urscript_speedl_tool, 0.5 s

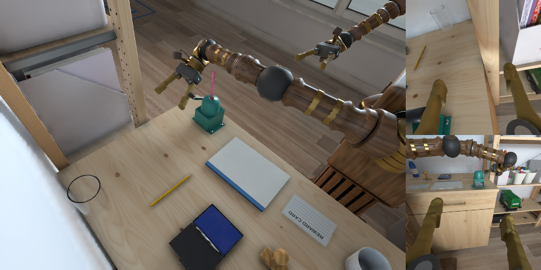R 456 477 797, -80 14 -58, -54 25 80, 100. L -70 526 593, -56 50 -66, -74 4 67, 100. Camera 596, 6 77 64, 100 -8 0

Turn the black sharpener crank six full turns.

speedl(in_tool([0.000, 0.000, 0.000, 0.00, 0.00, 0.00]), a=5) # right
rq_move(0) # right
speedl(in_tool([0.006, -0.006, -0.069, 0.00, 0.00, 0.00]), a=5) # left
rq_move(0) # left
